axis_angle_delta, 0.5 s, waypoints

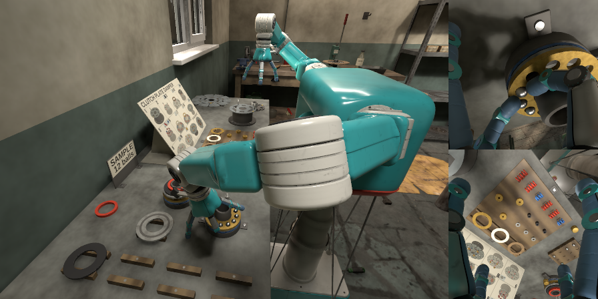R 280 -292 1152, 0 0 -100, 0 100 0, 126, tips 0 -72 123, 71 0 123, 0 71 123, -71 0 123. L 394 307 886, -25 -12 -96, 46 -89 -1, 13, tips 0 14 110, 79 0 120, 0 -13 110, -86 0 117. Camera 318 713 1366, 11 -85 -51, -99 -13 1

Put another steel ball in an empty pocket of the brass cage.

right position: 0.0 0.1 -0.1; rotation: 0.47 0.87 0.13 0.4
left position: 0.1 -1.0 4.0; rotation: -0.11 0.13 0.98 0.5; gripper: 1.8; thumb: 0.0 0.1 0.1; index: 1.5 0.0 -1.0; middle: 0.0 -0.3 0.1; ring: -0.7 0.0 -0.6
